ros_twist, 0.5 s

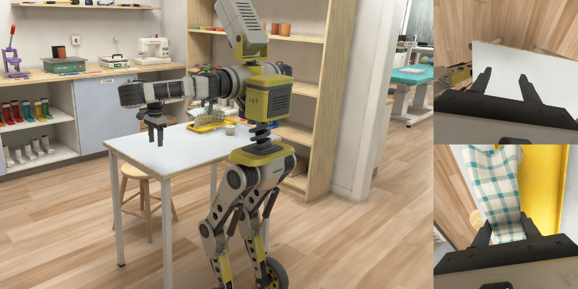R 626 -256 89, 16 0 -99, -99 -1 -16, 58. L 288 310 110, 0 0 -100, 100 -1 0, 60. Base. Camera -1001 1110 651, 70 -63 -34, -66 -75 3

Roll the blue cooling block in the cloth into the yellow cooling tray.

right_twist: {linear: {x: -0.091, y: -0.002, z: -0.086}, angular: {x: 0.00, y: 0.25, z: 0.00}}
right_gripper: {position: 0.048}
left_twist: {linear: {x: 0.000, y: 0.000, z: 0.000}, angular: {x: 0.00, y: 0.00, z: 0.00}}
left_gripper: {position: 0.060}
cmd_vel: {linear: {x: 0.000, y: 0.000}, angular: {z: 0.000}}
